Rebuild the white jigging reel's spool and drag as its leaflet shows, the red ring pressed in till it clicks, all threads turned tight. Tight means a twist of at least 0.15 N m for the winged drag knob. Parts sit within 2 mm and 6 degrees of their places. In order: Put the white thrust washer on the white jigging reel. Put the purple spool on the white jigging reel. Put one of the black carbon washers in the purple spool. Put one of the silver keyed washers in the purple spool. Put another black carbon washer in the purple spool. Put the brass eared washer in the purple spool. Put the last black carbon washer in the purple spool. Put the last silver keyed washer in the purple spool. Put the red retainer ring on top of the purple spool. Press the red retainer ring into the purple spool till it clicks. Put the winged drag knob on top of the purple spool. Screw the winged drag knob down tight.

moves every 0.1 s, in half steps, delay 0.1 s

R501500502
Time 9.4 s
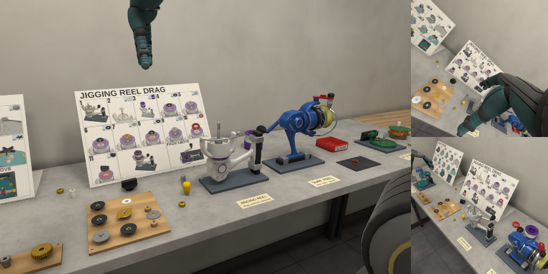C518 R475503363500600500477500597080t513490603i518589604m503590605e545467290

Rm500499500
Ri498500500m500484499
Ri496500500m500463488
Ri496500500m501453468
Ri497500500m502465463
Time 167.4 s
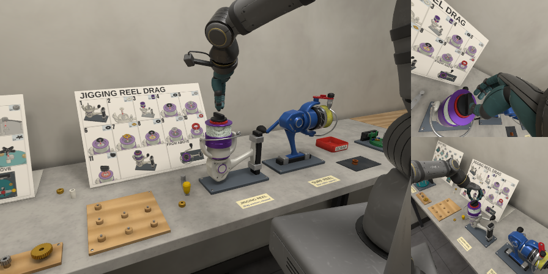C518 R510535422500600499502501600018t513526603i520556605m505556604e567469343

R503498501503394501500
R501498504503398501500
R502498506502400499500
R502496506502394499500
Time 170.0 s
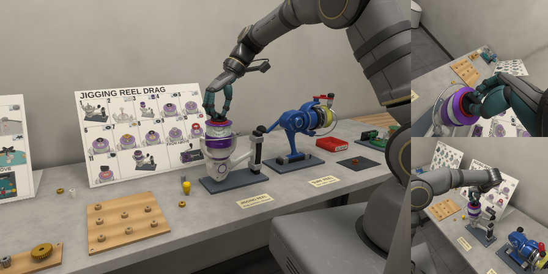C518 R510540422500600500410500457015t513525604i520552605m505553605e560479364

Rt500503500i500495500m500495500
Rt500503500i500495500m500500499
Rt500504499i499498499m500497498
Rt502521491i497490495m499489494
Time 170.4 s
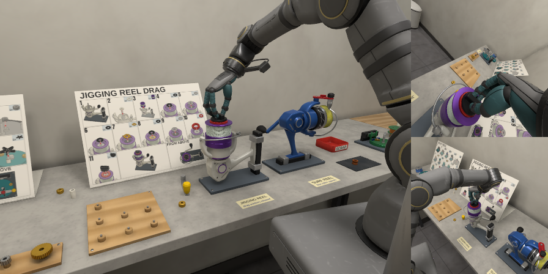C518 R510540422500600500410500457009t513527604i521548606m506550606e560479364

Rt505535481i496483491m498481490
Rt506539475i496479489m498479488
Ri497479489
Ri498478489
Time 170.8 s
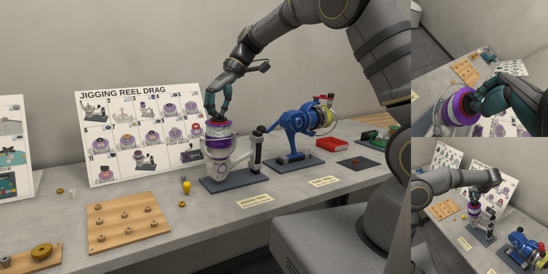C518 R510541422500600500410500457005t513530603i518548605m506548605e560479364

hold
Ri496479489
hold
hold
R502498499499514498500
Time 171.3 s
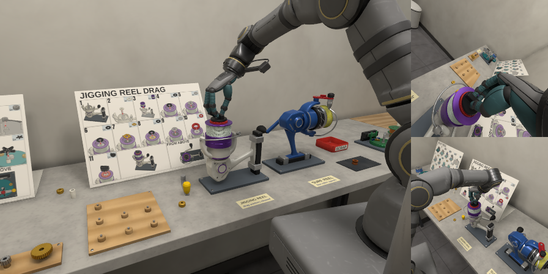C518 R510541422500600500409500458005t513530603i520548605m506548605e560479364

R502498499499530498500
R502498499500544500500
R502498499500550500500
R503498501500552500500
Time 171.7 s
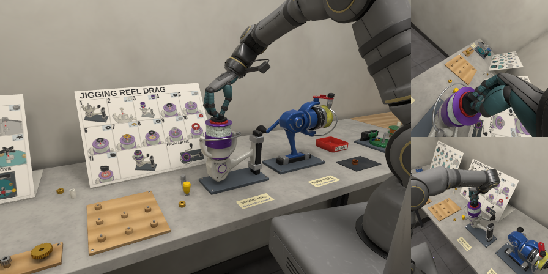C518 R510541422500600500404500473005t512530603i521547605m506548605e561477362

R502498499500552500500
R502498499500550500500
R502498499500550500500
R502498499500550500500
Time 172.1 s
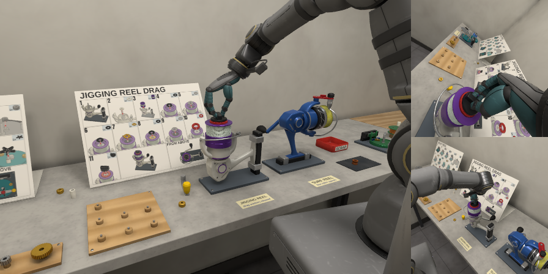C518 R510541422500600500400500503005t512530603i521547605m506548605e565473356

R502498499500552500500
R502498499500552500500
R502498499500550500500
R502498499500550500500
